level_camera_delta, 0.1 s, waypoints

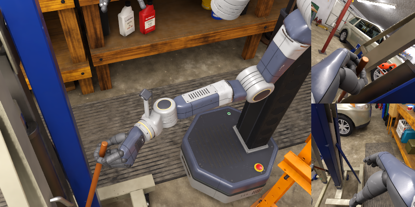R -97 506 779, 6 76 -64, -100 5 -4, 96, tips 15 -12 123, 21 106 124, 4 106 125, -13 107 122, -28 104 102. L -161 679 370, -97 19 -17, -12 26 96, 0, tips 18 -44 107, 19 -53 109, 6 -45 63, -10 -43 56, -22 -42 51. Camera 1658, 0 78 62, 100 0 0

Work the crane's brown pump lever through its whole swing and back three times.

R501500500500500500500 L528511506498500511500t502482486i504517486m500500500r500500500l500500500
